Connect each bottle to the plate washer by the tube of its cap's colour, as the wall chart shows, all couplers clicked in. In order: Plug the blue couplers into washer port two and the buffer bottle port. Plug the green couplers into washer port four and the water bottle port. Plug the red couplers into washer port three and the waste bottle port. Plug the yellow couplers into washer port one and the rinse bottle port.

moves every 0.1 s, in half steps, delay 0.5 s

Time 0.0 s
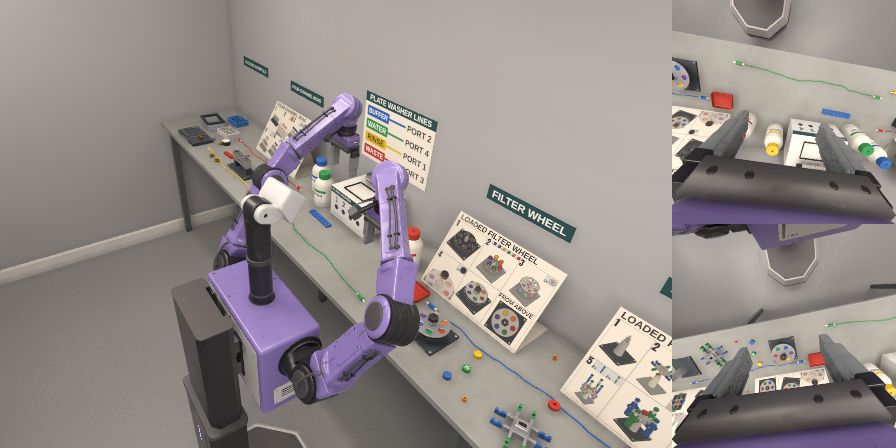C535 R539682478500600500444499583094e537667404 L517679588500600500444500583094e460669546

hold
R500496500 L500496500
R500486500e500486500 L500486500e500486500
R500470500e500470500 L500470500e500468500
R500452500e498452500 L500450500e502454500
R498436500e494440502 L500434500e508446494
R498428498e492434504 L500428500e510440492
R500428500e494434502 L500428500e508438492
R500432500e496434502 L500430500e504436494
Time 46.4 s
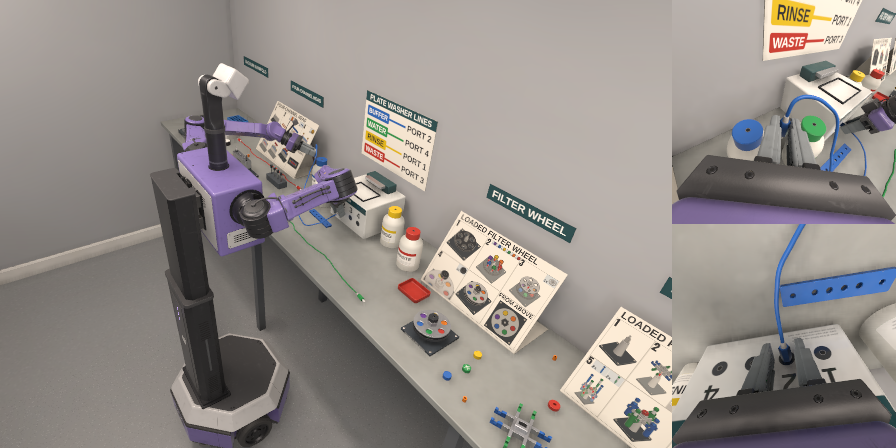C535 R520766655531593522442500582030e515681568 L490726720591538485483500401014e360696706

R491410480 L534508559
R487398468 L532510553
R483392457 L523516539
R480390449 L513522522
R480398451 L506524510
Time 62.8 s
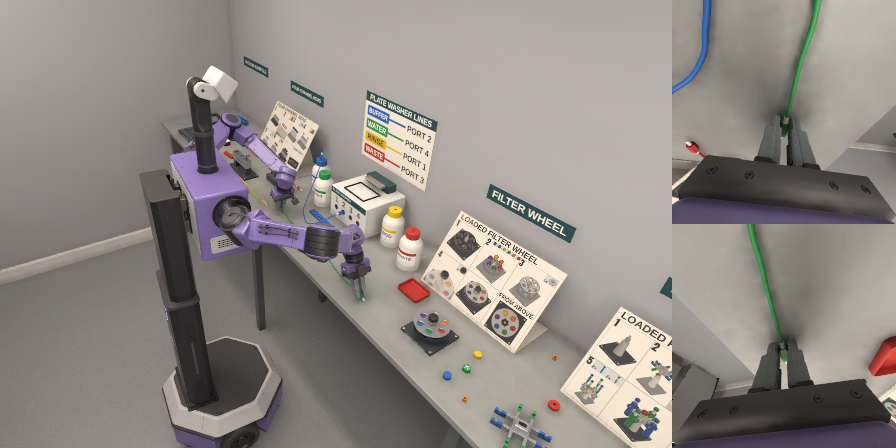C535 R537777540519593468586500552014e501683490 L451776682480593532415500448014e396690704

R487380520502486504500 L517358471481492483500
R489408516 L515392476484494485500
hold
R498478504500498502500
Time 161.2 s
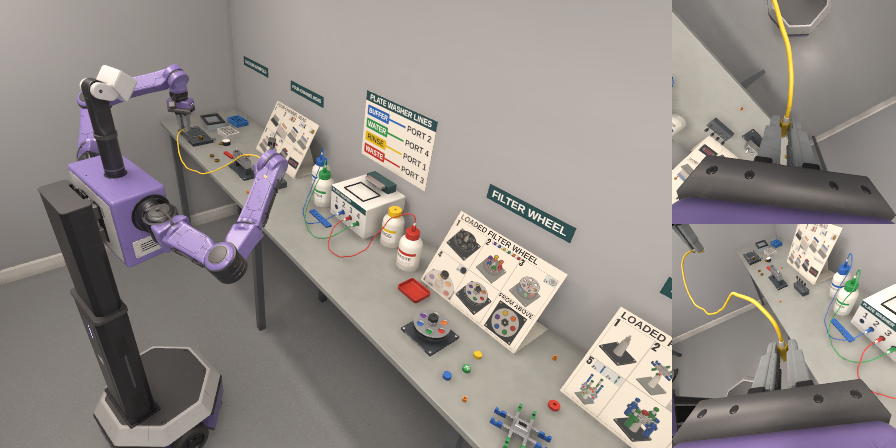C535 R450689593478557579596500527014e439694478 L356689681501600505402500520014e277659671

B568499474
B567499473
B563499475
B557499477
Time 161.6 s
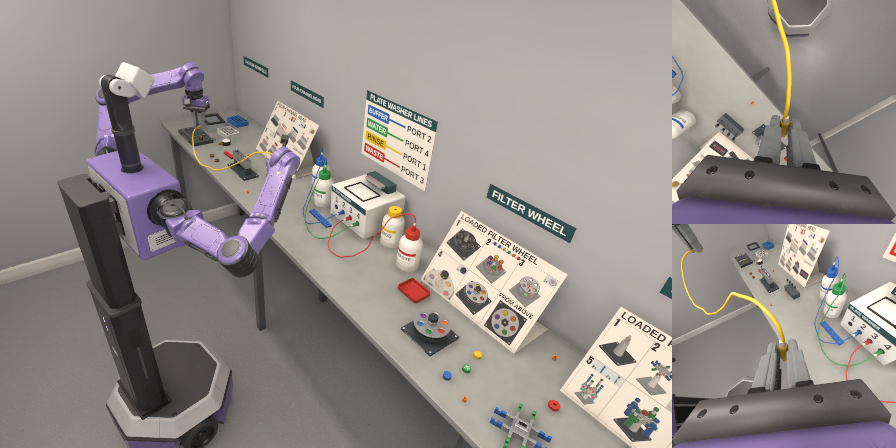C535 R463689600481557580597500523014e447694486 L372689692501600505403500524014e292660684

B547499481
R494498498 B536499486
B523500492
B511500497
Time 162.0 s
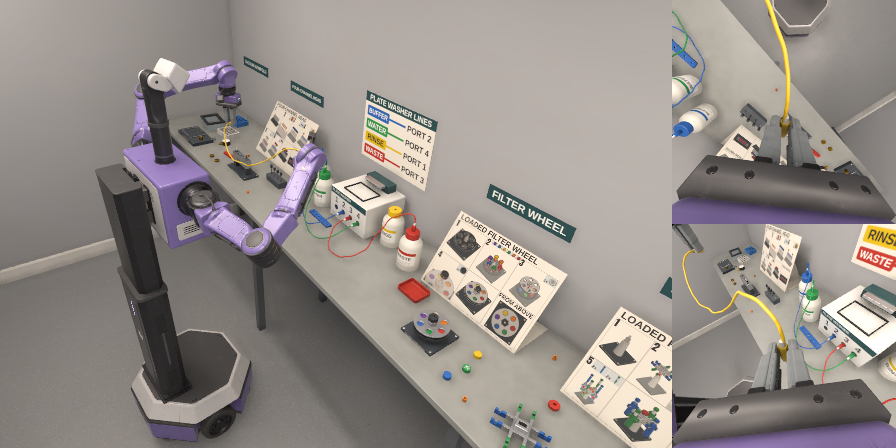C535 R489689610488557581599500515014e465694498 L406689709501600505405500532014e329659709

hold
hold
hold
hold
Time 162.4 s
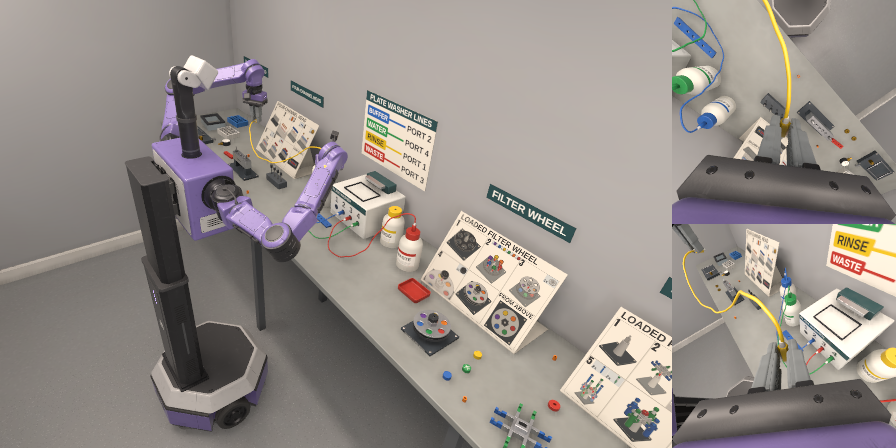C535 R505690615492557581600501510014e473694503 L427689718501600505407499536014e347659720

hold
hold
hold
hold
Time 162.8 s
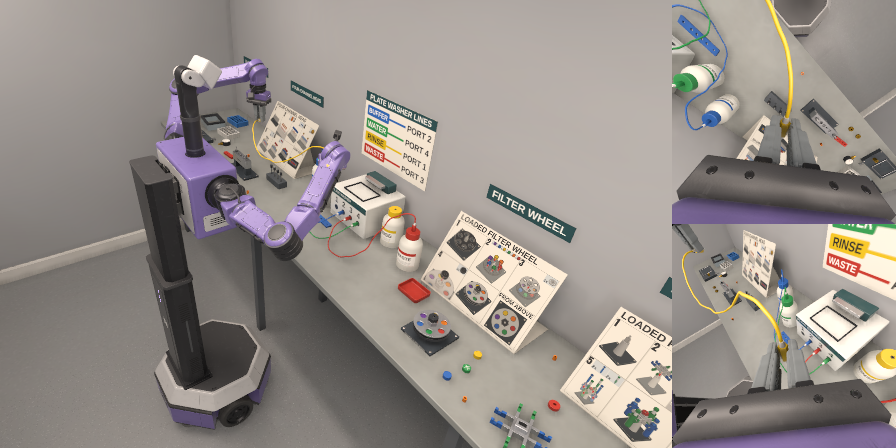C535 R505689615492557582600500509014e474694503 L428689718502600505407500537014e347659721

hold
hold
hold
hold
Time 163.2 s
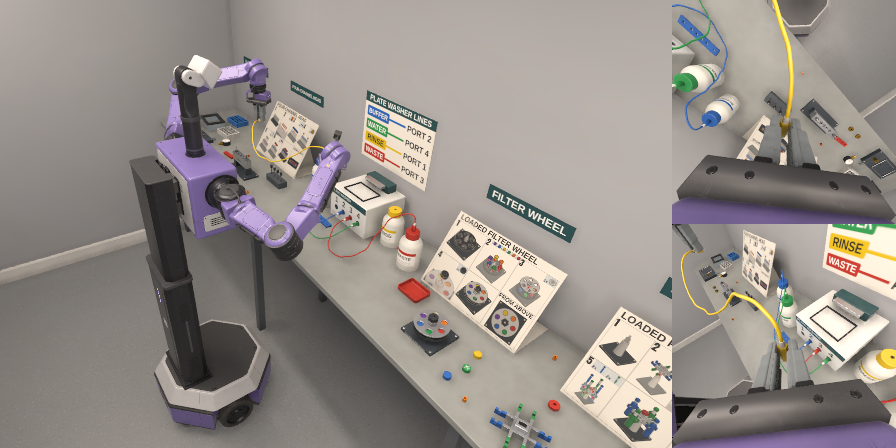C535 R505689615492557582600500510014e474694503 L428689718501600505407500537014e347659720

R522498501502504500500 L518500487502504498500
R546498503504510500500 L539498471504510496500
R580498505506516498500 L568498450508518494500
R606498507508522498500 L590498437510524492500
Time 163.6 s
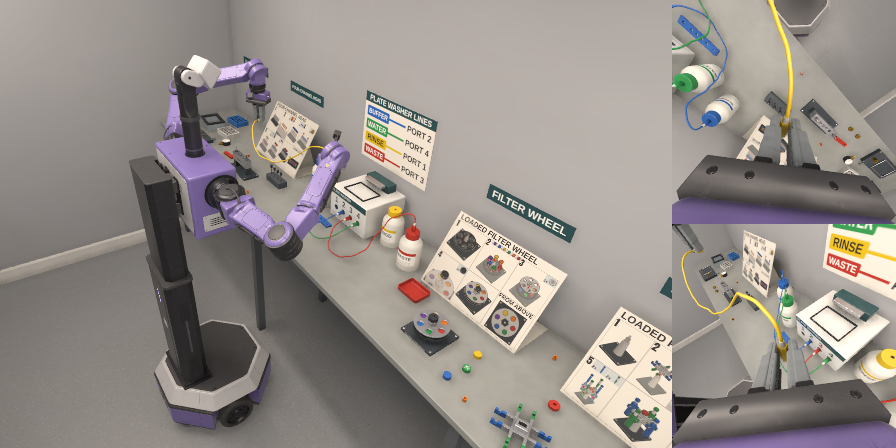C535 R505689615492557582600500510014e474694504 L428689718502600505407500537014e347659720

R624496508510526496500 L604498425512526490500
R632496508510530496500 L611498419512528488500
R636496508510530496500 L615498416512530486500
R638494508510532496500 L615498416512532486500
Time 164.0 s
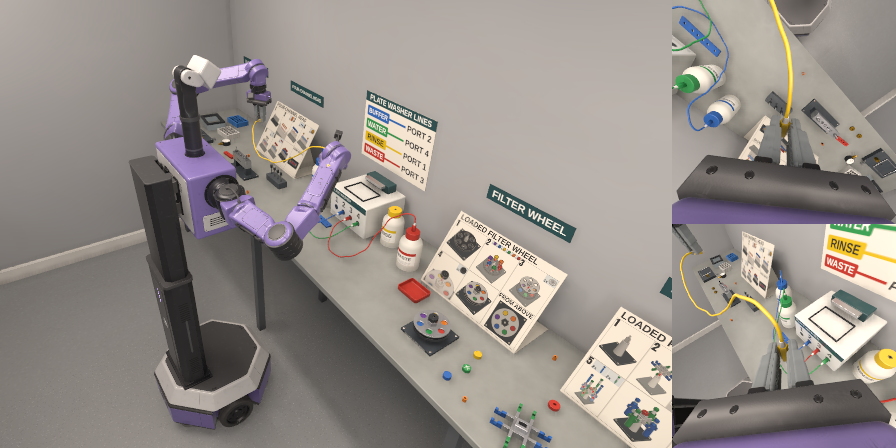C535 R507689615493557582600500508014e474694504 L430689717502600505408500538014e349659720

R638494506510532496500 L617498414512532486500
R640496506512532498500 L619498414512532488500
R640494506512530498500 L619500414512530488500
R640496506512530496500 L617500414514530488500
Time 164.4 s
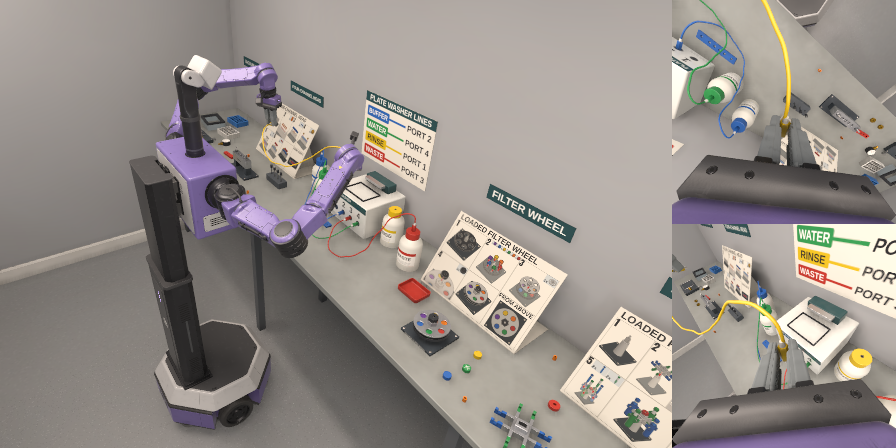C535 R524689616504553585600499496014e478694507 L444689706507599511413501549014e361655718

R638498508510532496500 L617508414514530486500
R636502510510532496500 L613520416512530486500
R626520514512534496500e532510553 L605544419512528488500
R609542519512534496500 L594568429510524490500
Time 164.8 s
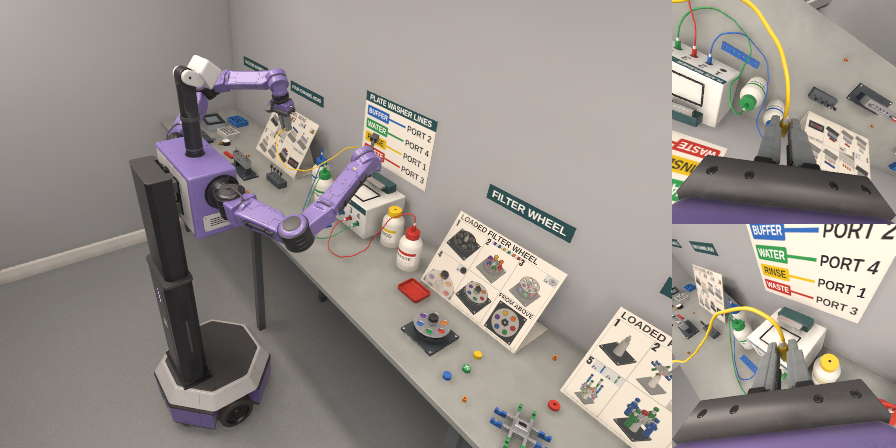C535 R548688617520548585598499478014e484693515 L464688692516597516424502565014e380651709

R565570524510528496500 L576594440508518492500
R517590529508520498500 L557612454504512494500
R471600531504512498500 L537626465502508496500
R441602530 L521634475e538564515
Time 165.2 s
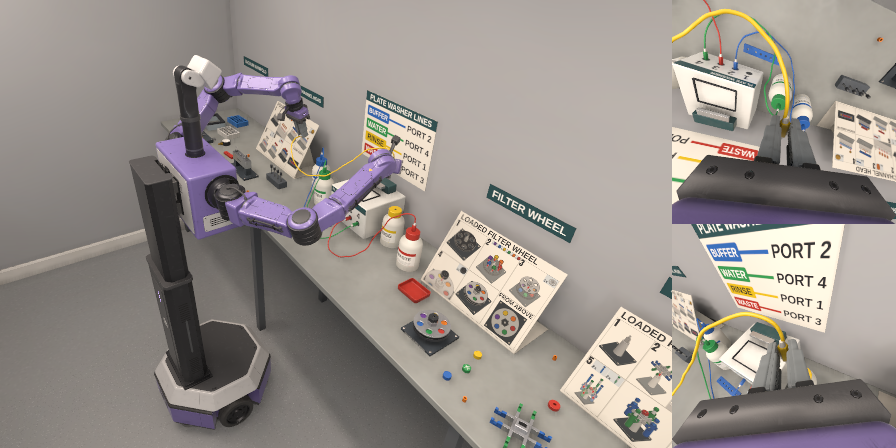C535 R569688618534543584593499463014e490692523 L482690678525595520435501576014e394652700

R425600530 L513640480
R421600528 L511640484
R425592526 L508628486
R435580522 L508612488
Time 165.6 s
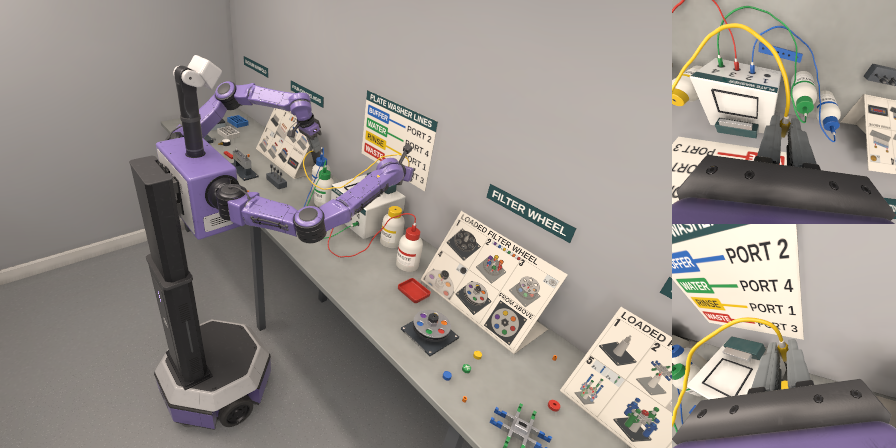C535 R579698622546538580587500450014e491696525 L494704669530593521442500582014e403659697

R445566518 L506592490
R456550515 L504572492
R472532511 L502546494
R484518505
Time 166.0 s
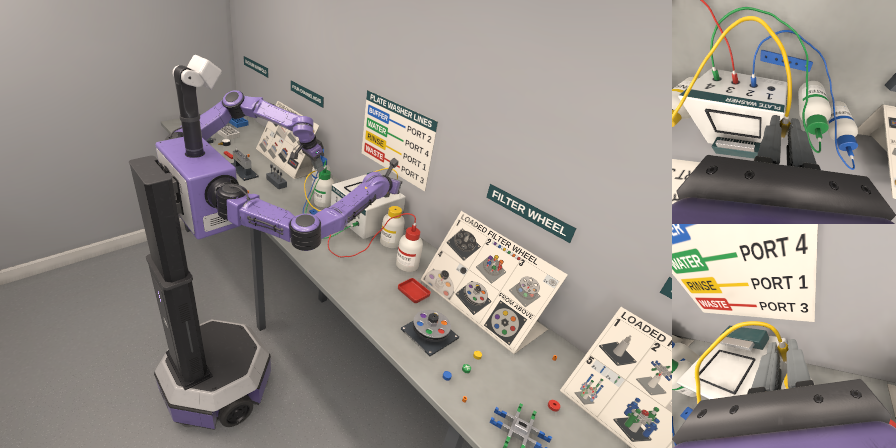C535 R569714626548538579586500448014e487698519 L496725666531593521443500582014e409669699

hold
hold
hold
hold
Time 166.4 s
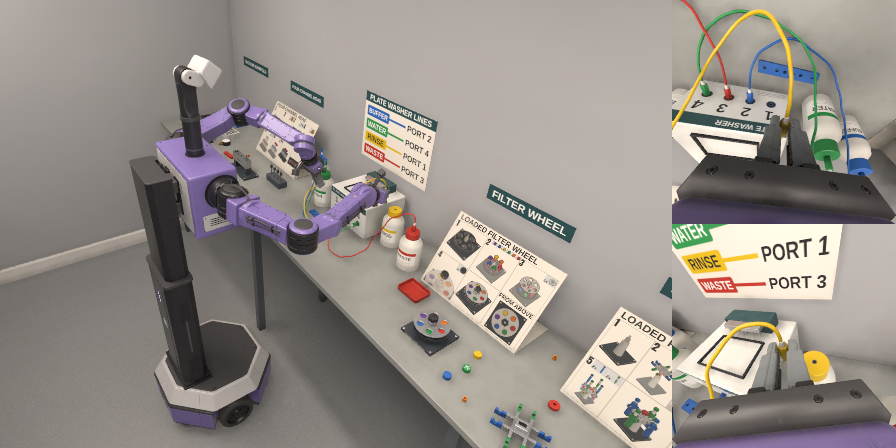C535 R561723629548538579586500449014e486699517 L497738665531593521443500583014e411674699

hold
hold
hold
hold
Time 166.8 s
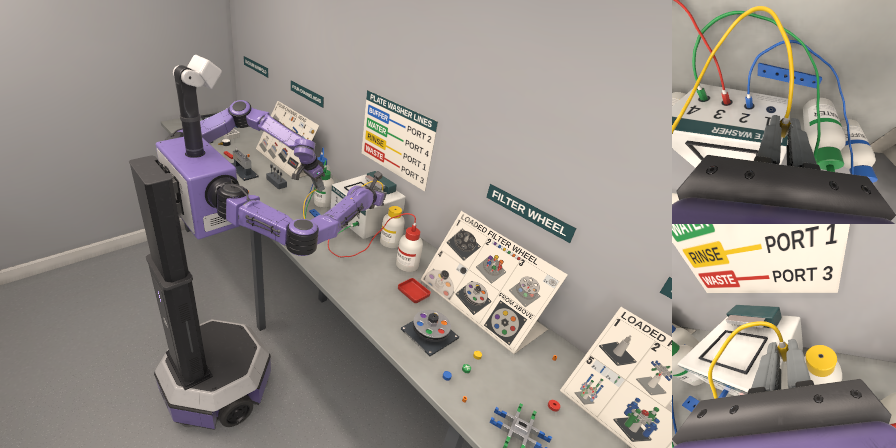C535 R559726630547538579586500449014e486700517 L497742664531593521444500583014e412675699

L508514500
L516528501
L528548499
L538562499
L544574499500498498500
R500500500 L546578499
L540574499
L532566499
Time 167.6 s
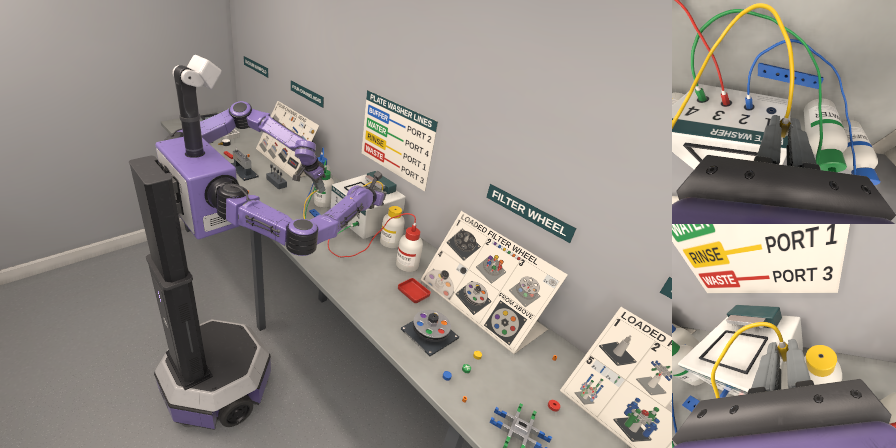C535 R559726630548538579586500449014e486700517 L499744664531593521443500582014e412676698

L520556501
L512546502
L506536502
L504526504
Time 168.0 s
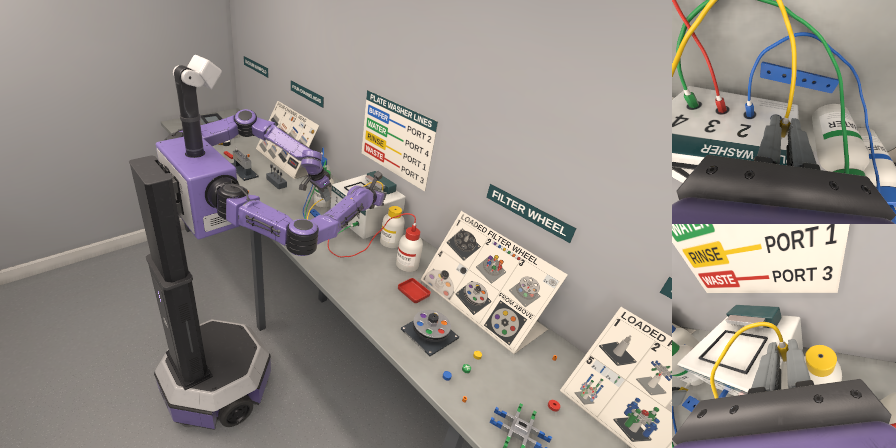C535 R559726630548538579586500449014e486700517 L506756664531593521443500582014e418685693

L504516504
L506508504
L508504506
L510500508
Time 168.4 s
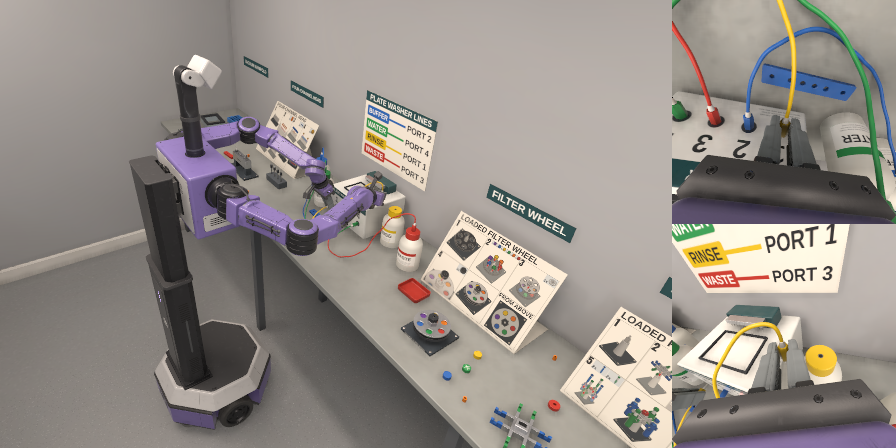C535 R559726630548538579586500449014e486700517 L509764664531593521443500582014e420689691

L510500508502500500500
L510498510
L508498510
hold
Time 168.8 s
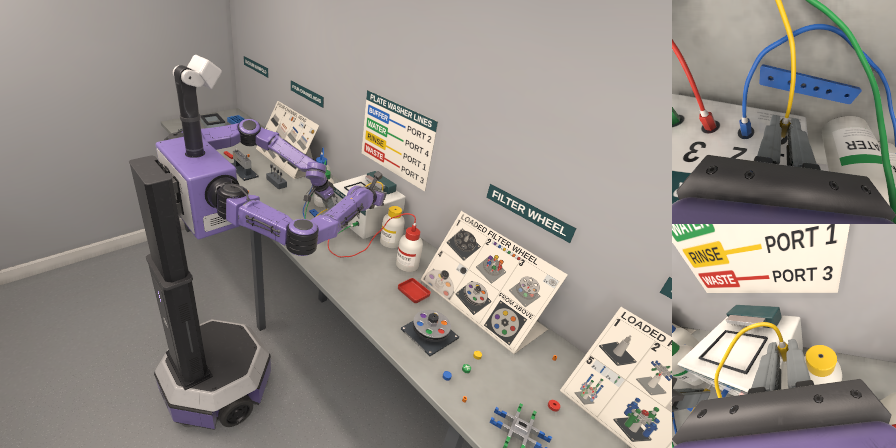C535 R559726630547538579586500449014e486700517 L510766665531593521443500582014e421692690

hold
hold
hold
L506498508
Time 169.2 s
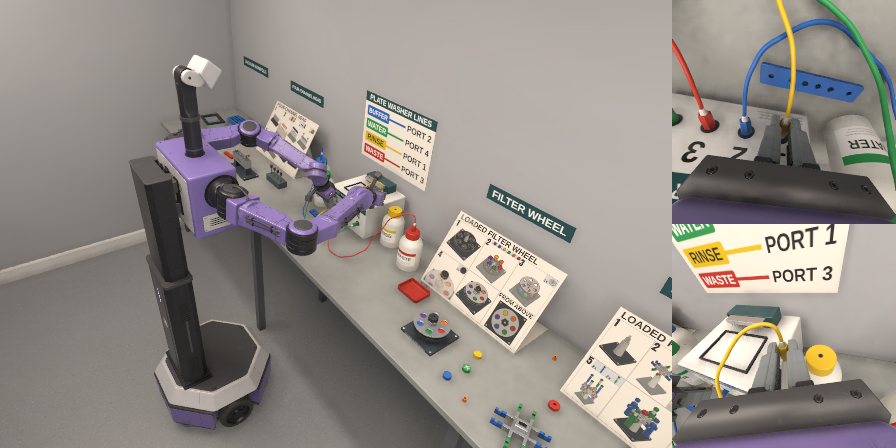C535 R559726630548538579586500449014e486700517 L510766665530593521443500582014e421692689

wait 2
L508498510502498496500
L512500514
L515500517
L517500521504498496500
L521500523504498494500
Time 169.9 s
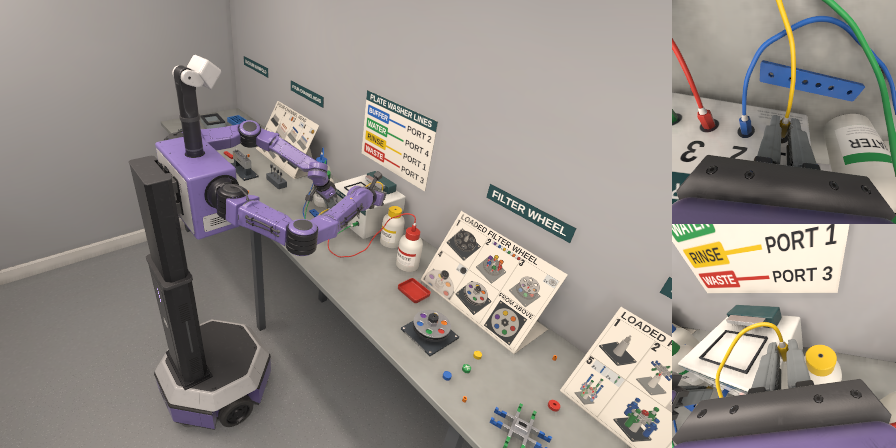C535 R559726630548538579586500449014e486700517 L511766665530593521443500582014e421693689

L523500525
L525500529
L527500531
L527500531
L523500527506498494500
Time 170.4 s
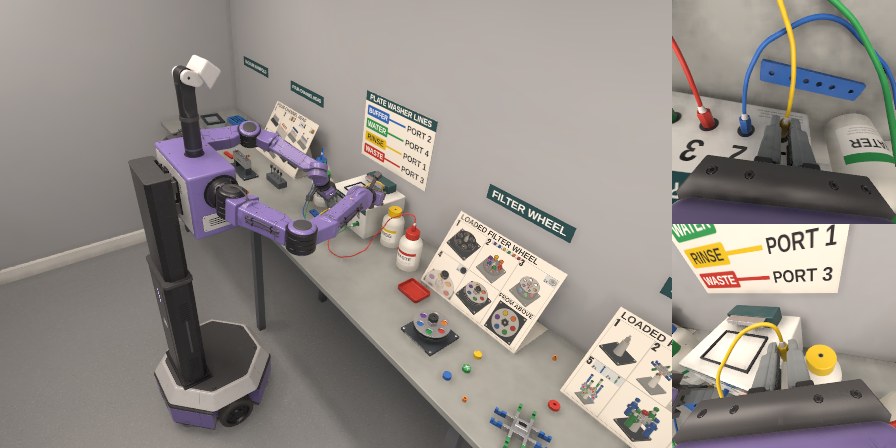C535 R559725629548538579586500449014e486700517 L511766666531593522443500582014e422693688

hold
hold
L517500521504498494500
L510500514502500496500
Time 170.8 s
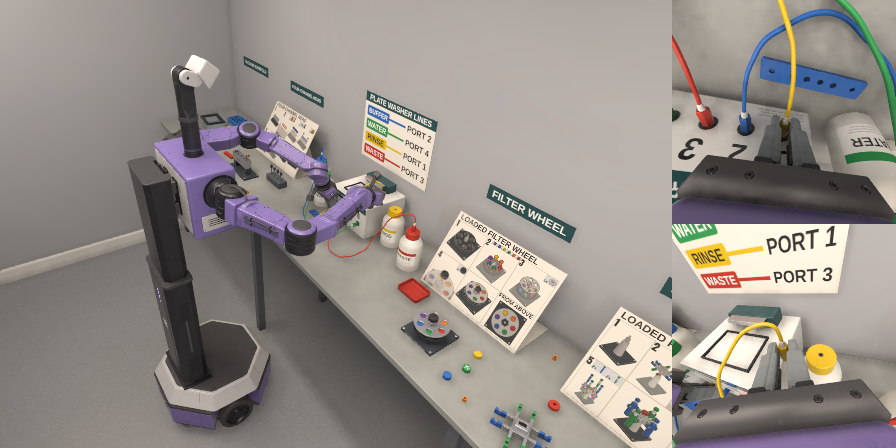C535 R558725629548538580586500449014e486700517 L512766666531593521443500582014e422694687

L502500504502500498500
L496498498500500500500
L494498496
hold
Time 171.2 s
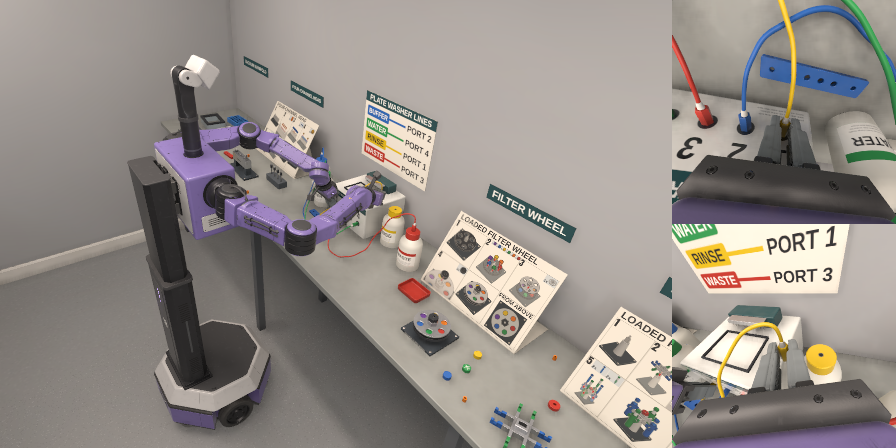C535 R558725629548537580586500449014e486700517 L512766666531593522443500582014e422694687

hold
hold
hold
hold
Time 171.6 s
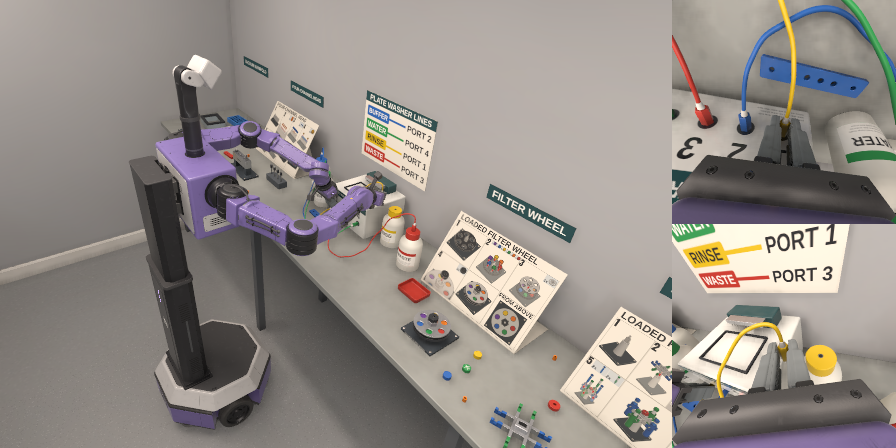C535 R559726630547538579586500449014e486700517 L512766666531593521443500582014e422693688

hold
L498498500
L498498500500500500500
hold
hold
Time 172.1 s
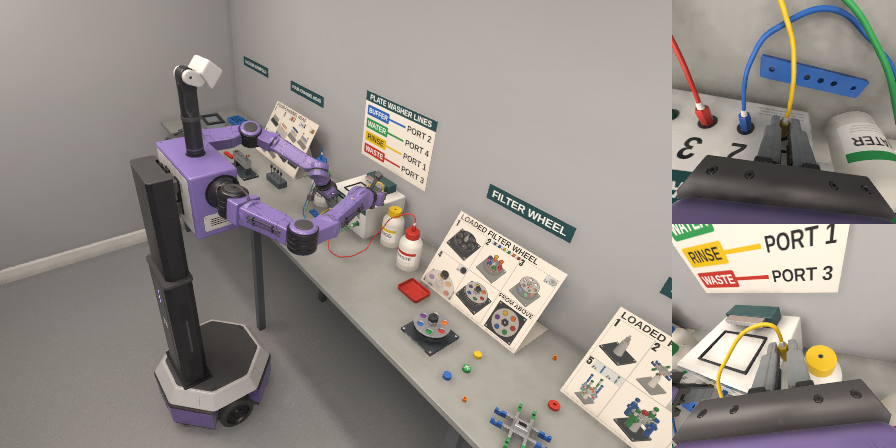C535 R560726630547538579586500449014e486700517 L512766666531593522443500582014e421693688

hold
hold
hold
hold
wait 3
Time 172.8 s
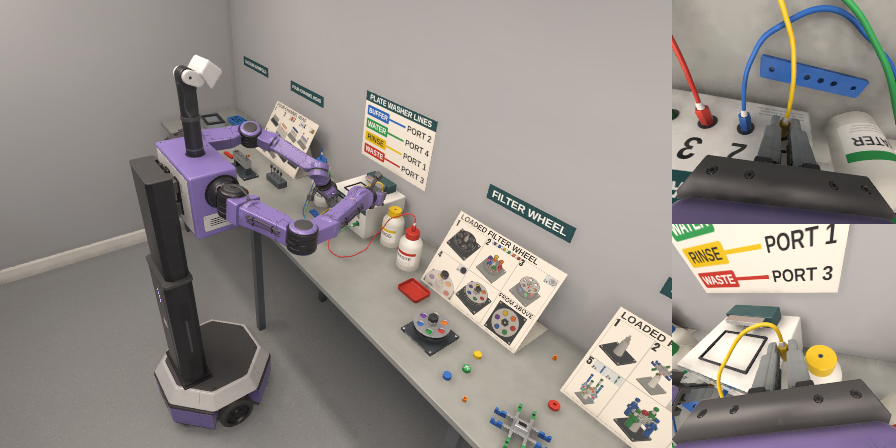C535 R559726630547538579586500449014e486700517 L512766666531593522443500582014e421693688

hold
L498498500500500500516
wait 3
R502500500
R514500496 L498488498
R528502493 L494470496
R548502488 L490446494
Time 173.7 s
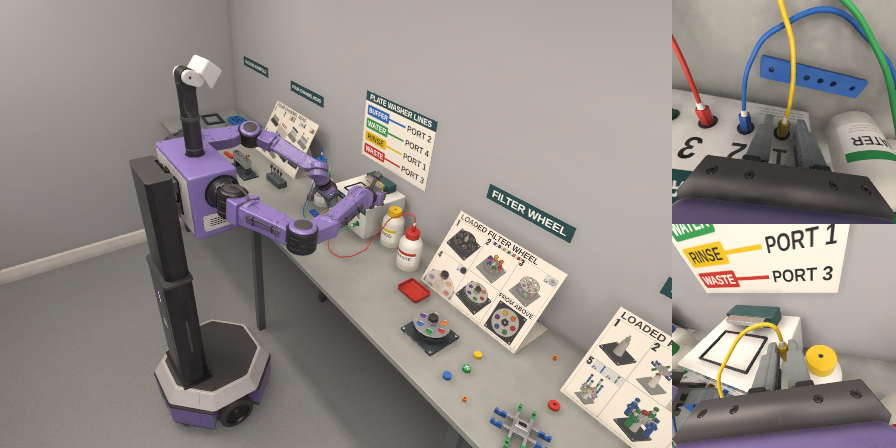C535 R559726630548538579586500449014e486700517 L512766666531593521443500582030e421693688

R563504484502498500500 L486426496
R567506484 L476410497
R563512484 L466398499
R546518489 L454392499
R528524493 L446390498
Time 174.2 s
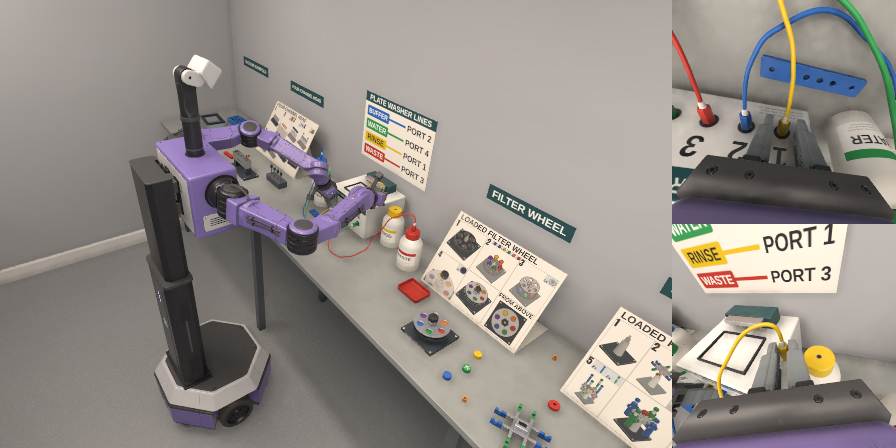C535 R562726629547538579586500449014e487700518 L512764666531593521443500582030e421691689

R512524496 L446398496
R504524498 L450408498
R502520498 L458426499
R500516500 L468440499
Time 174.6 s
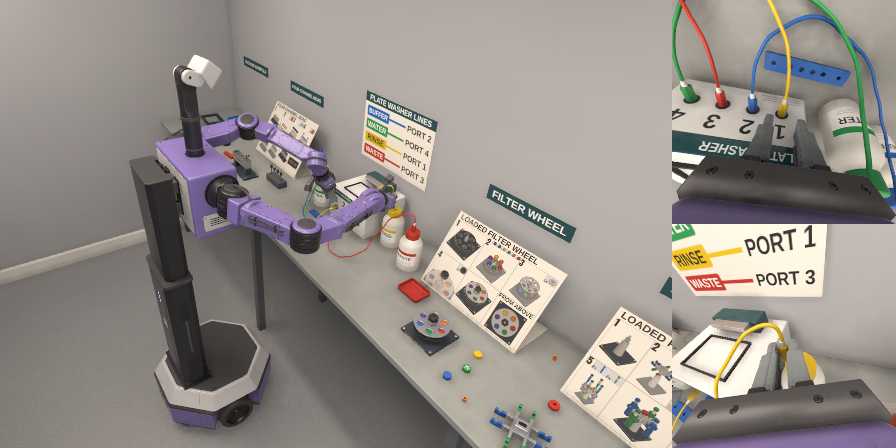C535 R572727627546537580586501450014e489702522 L508751666531593522443500582030e417681693

R500514500 L480462499
R500514500
R500516500498500500500
R502516500
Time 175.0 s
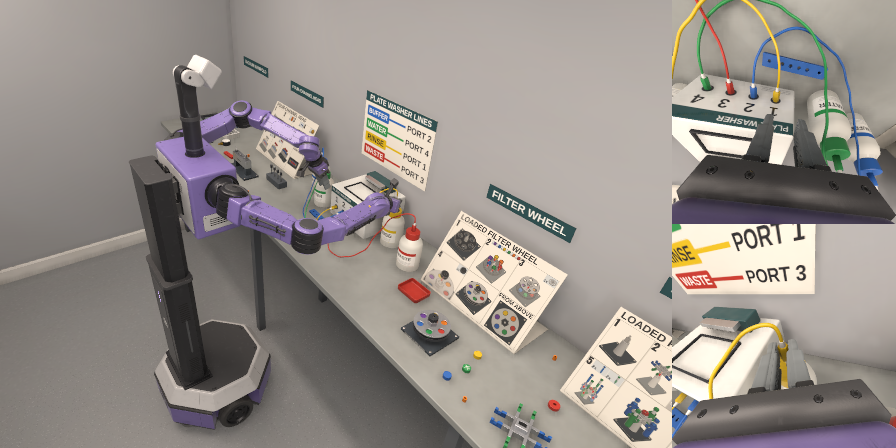C535 R574731626547537580586500450014e490703523 L500735665531592521443500582030e411671697

R500516500
R500512500498500502500
hold
hold
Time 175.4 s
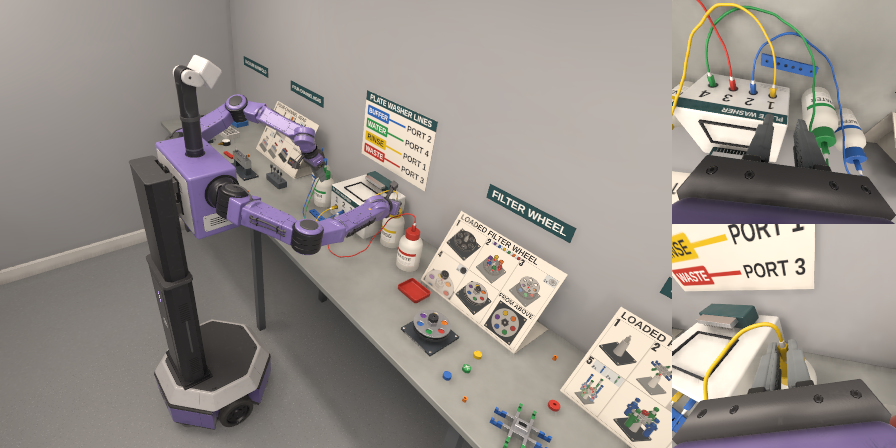C535 R574733626547537580586500450014e490704523 L497729665531593522443500582030e409668698

hold
hold
hold
R502516500
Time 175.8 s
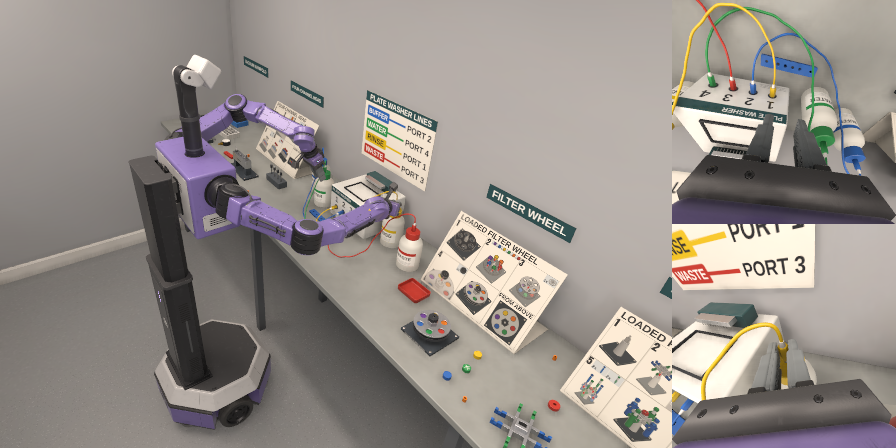C535 R574734626547537580586500449014e490704523 L497729665531593522443500582030e409668697

R502522500496500504500
R502528500
R504534500494500506500
R504540500
R504546500492498508500
R506550498
R506556498490498510500
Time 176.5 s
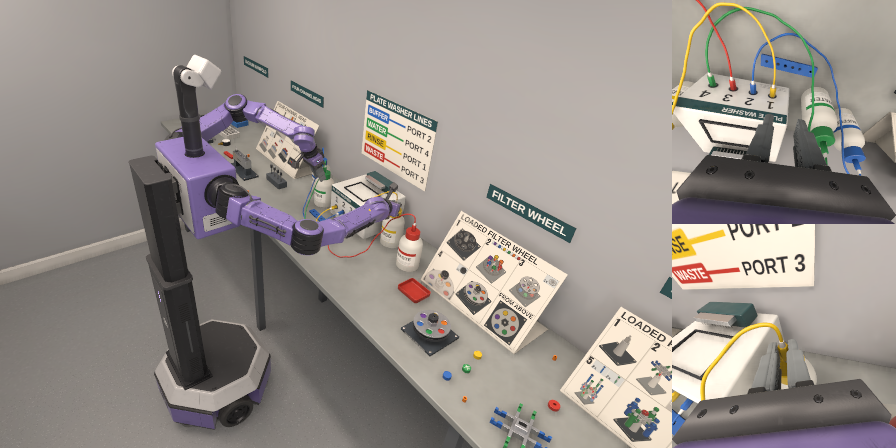C535 R574734626547537580586500449014e490704523 L497729665531593522443500582030e409668697

hold
hold
hold
R506546498492500508500 L510504500
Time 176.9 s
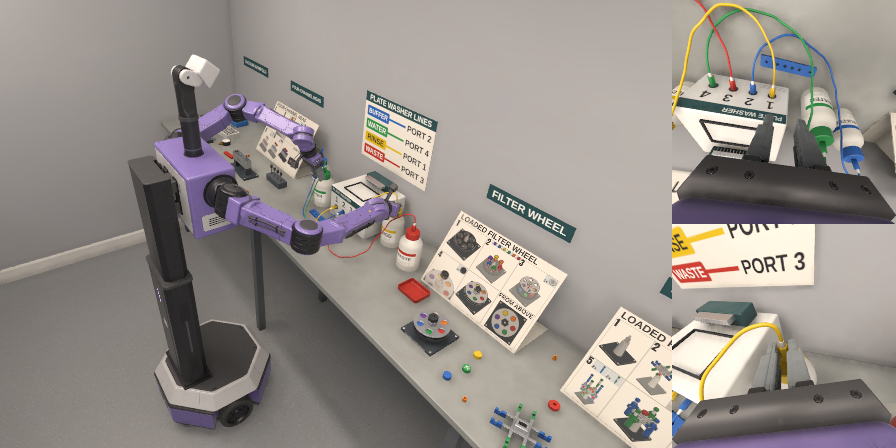C535 R574735626547537580586500449014e490705524 L496728665531593522443500582030e409668697

R504536498494500506500
R502524498496500504500
R500508500498500502500
R500496500500500500500
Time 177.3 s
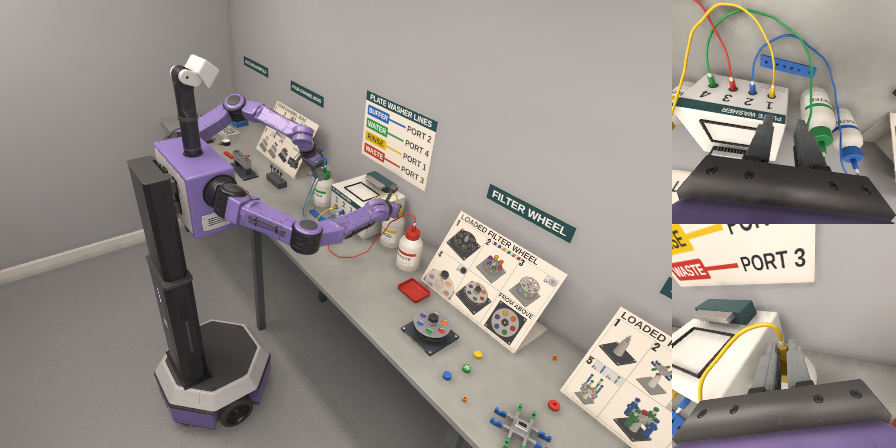C535 R574736626547538580586500450014e490705525 L496728665531592522443500582030e409668697

R498492500502500500500
hold
hold
hold
hold
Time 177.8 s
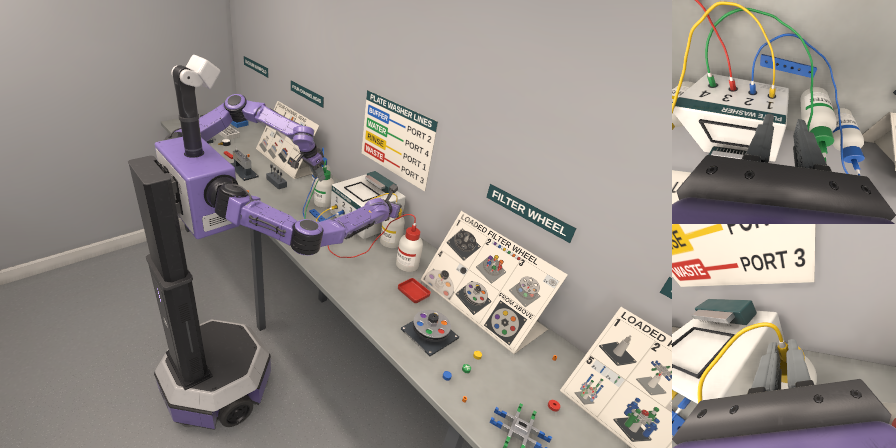C535 R574736626547538580586500450014e490705524 L497729665531593522443500582030e409668697

hold
hold
R496498500500500500500
R496498500
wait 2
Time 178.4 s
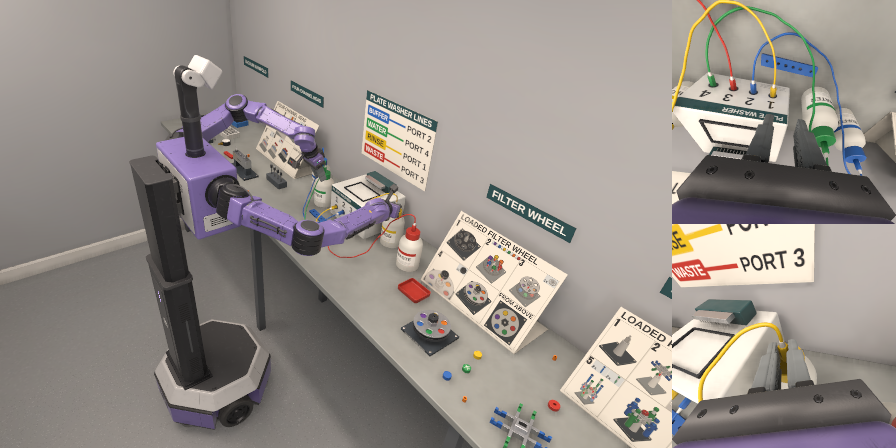C535 R574736626546538580586501450014e490704523 L497729665531593522443500582030e409668697

R498498500500500500516
hold
R498500500500500500500
hold
R496500492 L500498500
R485492474500500498500 L500488500
R473476453 L500476500
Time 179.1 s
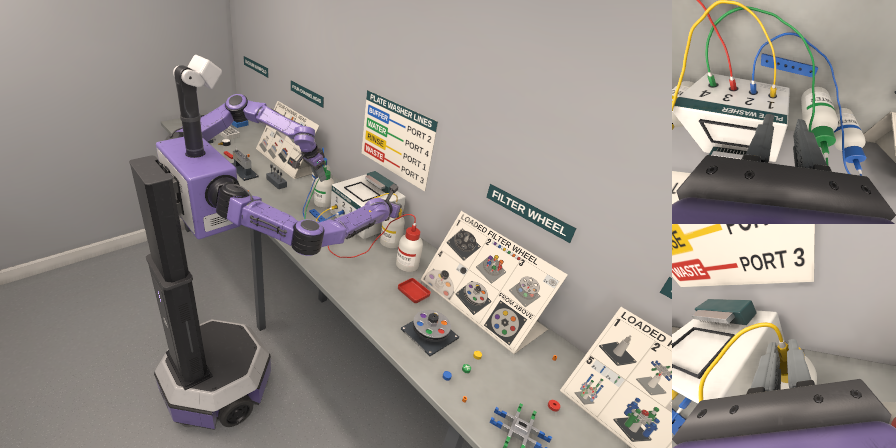C535 R574735626547538580586501450030e490704523 L497729665531593522443500582030e409668697

R462454435 L498462500
R460428433 L498452500
R468400445 L498446500
R475378461 L500442500
